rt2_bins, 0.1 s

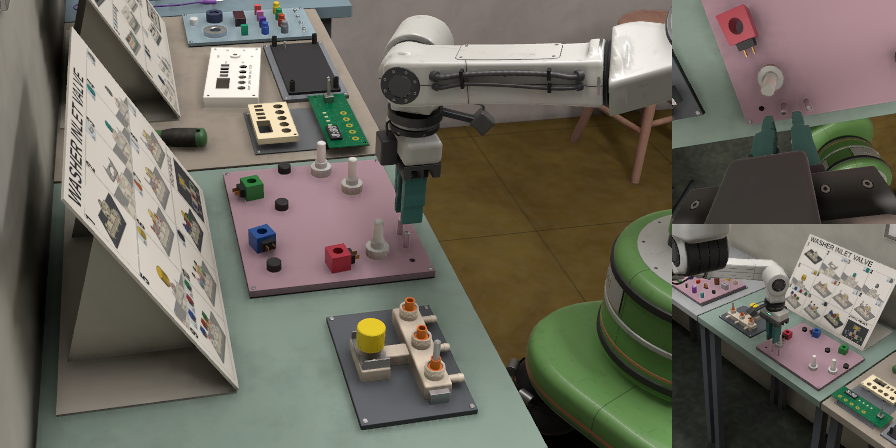R 717 -42 62, 0 0 -100, -42 -91 0, 19. Base. Camera 1449 757 744, -51 -66 -55, -80 60 2

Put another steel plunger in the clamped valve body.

0 128 128 125 128 128 128 203 128 128 128
